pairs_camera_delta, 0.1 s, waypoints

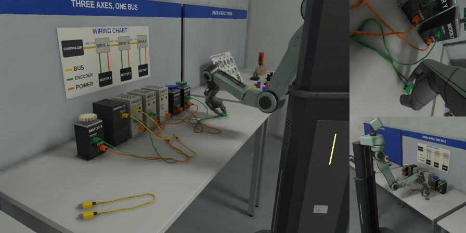R 263 -27 1572, 62 75 24, -46 10 88, 18, tips 20 30 149, 20 82 150, 8 52 89, -13 48 79. Base. Camera 521, 0 -95 -32

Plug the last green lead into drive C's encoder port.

position x=+0 y=+9 z=+3 rotation rx=-0.5 ry=+0.1 rz=-0.2 grip=-1 thumb thumb_x=+0 thumb_y=-1 thumb_z=+0 index index_x=+0 index_y=+0 index_z=+0 middle middle_x=+0 middle_y=+0 middle_z=+0 ring ring_x=+0 ring_y=+0 ring_z=-1 | base forward=+1 left=+0 turn_left=+0.0
